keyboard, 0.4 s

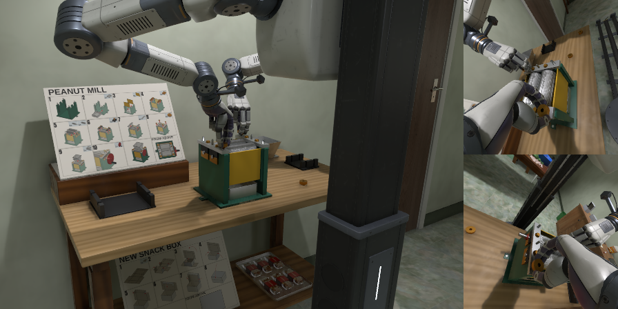R 38 280 1289, -3 100 -1, 23 0 -97, 20, tips 13 28 124, 24 63 125, 7 63 125, -10 43 56, -22 41 51. L -23 280 1102, -1 100 -1, -38 -1 -92, 20, tips 17 -29 124, 24 -63 125, 6 -64 126, -9 -40 60, -21 -40 54. Base. Camera 1261, 0 28 96, 100 -1 0

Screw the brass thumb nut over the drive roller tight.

R> w1 e28 x15 thumb 1 1 -1 L> r1 e28 x15 thumb -1 3 1 index 0 -1 0 middle 0 -1 0 ring -1 -1 -2 little 0 -1 -1
